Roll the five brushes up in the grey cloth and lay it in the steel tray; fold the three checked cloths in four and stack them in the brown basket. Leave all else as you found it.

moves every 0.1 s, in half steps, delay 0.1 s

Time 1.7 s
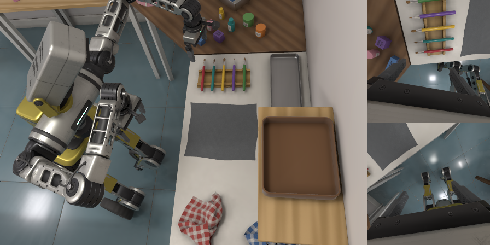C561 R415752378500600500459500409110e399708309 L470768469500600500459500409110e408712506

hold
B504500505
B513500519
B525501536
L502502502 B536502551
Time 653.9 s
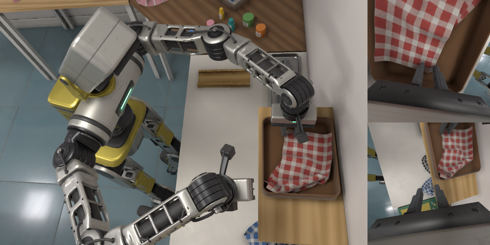C561 R504709306530591528596472491030e425685267 L541732352502600496401503515023e495690409

hold
L500508500500500500493
L497508499
L496506500500500500490
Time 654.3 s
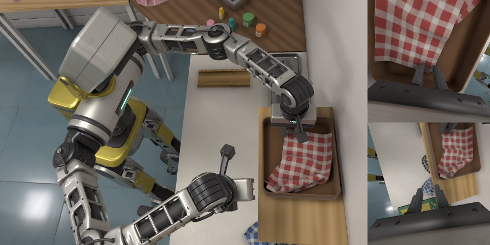C561 R504709306530591528596472491030e425685267 L541732352503600496401503514023e496690410

L491506500
L489506501501500502490
L491506500
L493506499500500500493
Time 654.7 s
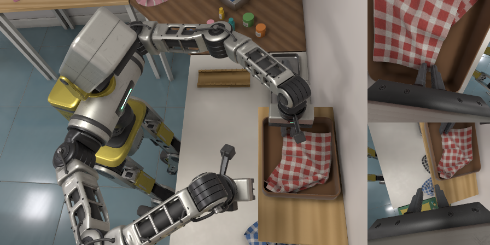C561 R504709306530591528596472491030e425685267 L540732352503600496401503514013e496690411

L493506499500500500493
L496506500499500503495
hold
hold
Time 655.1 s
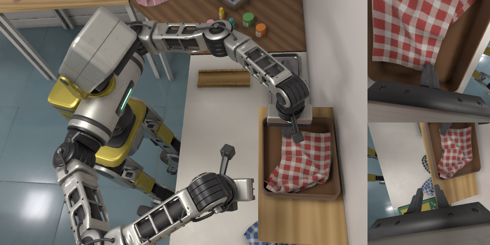C561 R504709306530591528596472491030e425685267 L539732352503600496401503514000e496690412

hold
L500498500501500502500
L502496499502502504520
L506494499501502506500
L512494501500500504514
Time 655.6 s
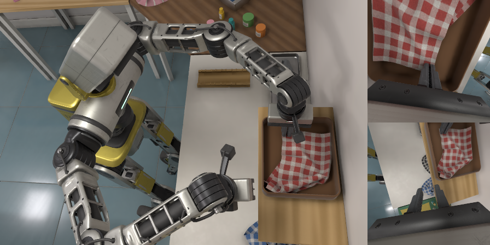C561 R504709306529591528596472491030e425685267 L539732352501600497401501515020e495690409

L513498500501500502500
L511504499
L506506499
L503506501
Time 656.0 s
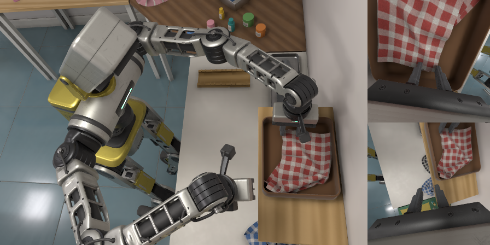C561 R504709306530591528596472491030e425685267 L541731352499600497401499515033e494690406

hold
L500502500
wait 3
L500506500
hold
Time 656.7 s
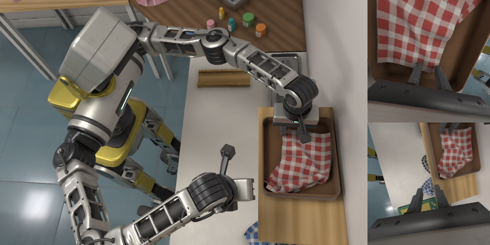C561 R504709306530591528596472491030e425685267 L542732352499600497401500515033e494691406

L500506500
L500508500
hold
L500508500501500502496
hold
